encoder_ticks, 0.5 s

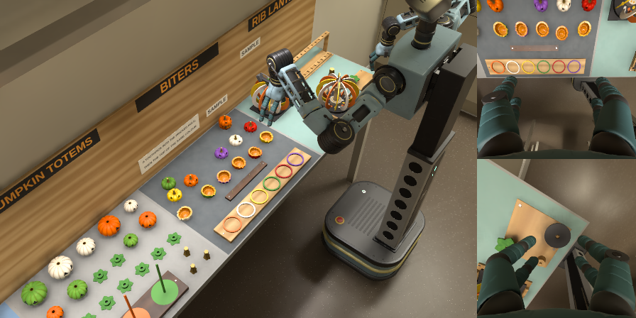R joints 84 93 -112 137 70 -71 -165, 294 -321 88, 0 0 -100, -86 -52 0, 60, tips 19 -38 131, 19 39 131, -19 38 131, -19 -38 131. L joints -63 84 90 112 98 -116 107, 338 457 340, 0 0 -100, 0 -100 0, 112, tips 19 66 131, 19 -66 131, -19 -66 131, -19 66 131. Torso joints 738. Base. Camera -385 1499 1514, 44 -50 -75, -76 -64 -2
3008,3112,779,3604,2844,1236,176,60,19,-38,131,19,39,131,-19,38,131,-19,-38,131,1332,2999,3069,3321,3161,734,3268,112,19,66,131,19,-66,131,-19,-66,131,-19,66,131,738,0,0,2048

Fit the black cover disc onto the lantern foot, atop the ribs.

2995,3108,770,3600,2827,1251,182,60,19,-38,132,19,38,131,-19,37,131,-19,-37,131,1333,2998,3069,3322,3161,733,3268,112,19,66,131,19,-66,131,-19,-66,131,-19,66,131,738,0,0,2048
